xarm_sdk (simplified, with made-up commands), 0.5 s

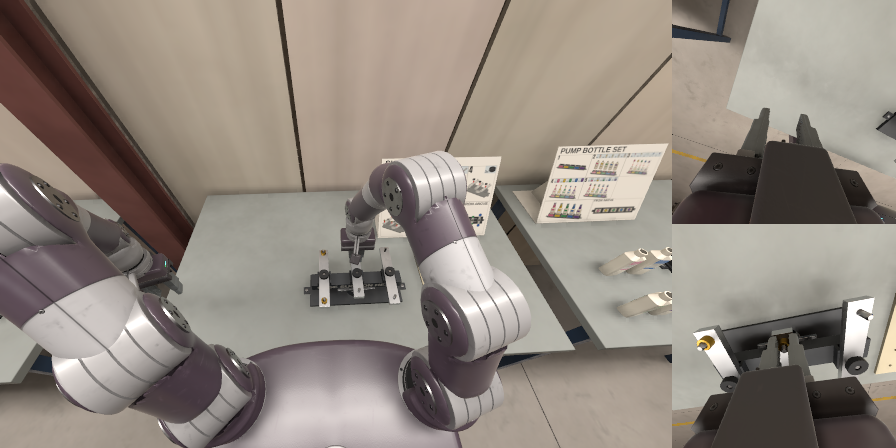R 418 -84 115, 0 -1 -100, -1 -100 1, 16. L 297 414 189, -1 0 -100, 30 -96 0, 40. Base. Camera 18 -2 783, 63 -3 -78, -5 -100 0
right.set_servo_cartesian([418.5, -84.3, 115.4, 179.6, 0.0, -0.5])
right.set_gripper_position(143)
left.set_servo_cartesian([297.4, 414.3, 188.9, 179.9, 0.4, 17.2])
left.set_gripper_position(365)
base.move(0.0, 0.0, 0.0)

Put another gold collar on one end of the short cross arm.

right.set_servo_cartesian([418.3, -84.4, 115.4, 179.6, 0.0, -0.5])
right.set_gripper_position(279)
left.set_servo_cartesian([297.3, 414.2, 188.9, 179.9, 0.4, 17.2])
base.move(-0.2, -0.1, 0.0)
